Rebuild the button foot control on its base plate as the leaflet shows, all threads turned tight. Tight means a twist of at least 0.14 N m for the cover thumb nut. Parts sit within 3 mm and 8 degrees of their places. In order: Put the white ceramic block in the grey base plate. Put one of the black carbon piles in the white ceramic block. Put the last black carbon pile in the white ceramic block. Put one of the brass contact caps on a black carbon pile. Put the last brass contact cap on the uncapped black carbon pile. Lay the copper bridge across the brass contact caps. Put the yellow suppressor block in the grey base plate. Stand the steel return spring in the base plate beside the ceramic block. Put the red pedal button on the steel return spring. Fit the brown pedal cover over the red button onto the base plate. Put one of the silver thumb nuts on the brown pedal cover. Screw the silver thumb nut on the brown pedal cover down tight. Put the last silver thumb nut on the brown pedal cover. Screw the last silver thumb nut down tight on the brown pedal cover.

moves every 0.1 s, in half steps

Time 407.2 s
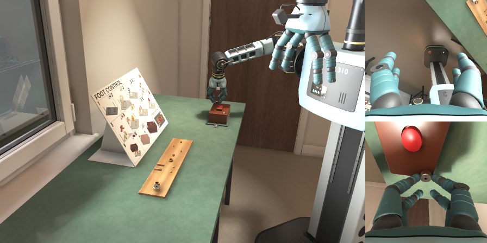C523 R547633642503595531400500508018t518483631i519517631m481514630r481487630e619559627 L564540421500600500456500590112t519566631i519434631m481434631r481566631e636509416

R502498498500504500500t500512495i500484493m500487494
R504498498500520500500t500513495i500483493m500490495r500510495
R506498498500542500500t500512496m500493497r500507497
R510498495500578502500i500482493e468510504
R512498493500608502500i500483493e462520506
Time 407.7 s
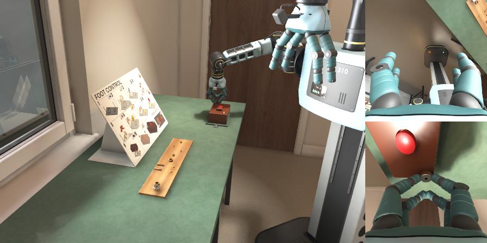C523 R548633641510595530405500530016t518484631i519516630m481507627r481495627e616559627 L564540421500600500456500590112t519566631i519434631m481434631r481566631e636509416

R513498491500628500500e458524507
R513498489500634500500t500511496i500484494m500494498r500505498e460518504
R511498485500636500500e468514502
R509496483500636500500t500510497i500486495m500496499r500504499e476514501
R505498484500636500500t501509497i500487495r500503499e486518501 Le498504504
